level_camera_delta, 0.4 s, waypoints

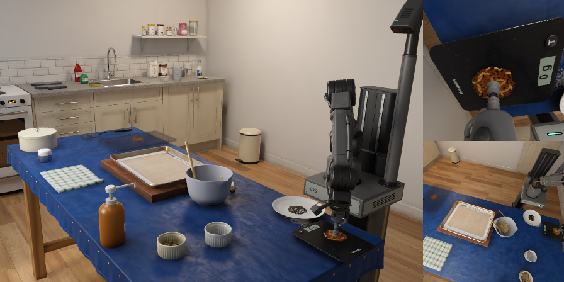R 417 650 1169, 0 100 0, -61 0 80, 0. Base. Camera 1538, 1 28 96, 100 -2 0

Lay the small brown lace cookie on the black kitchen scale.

R502518500500500500540 B500500500
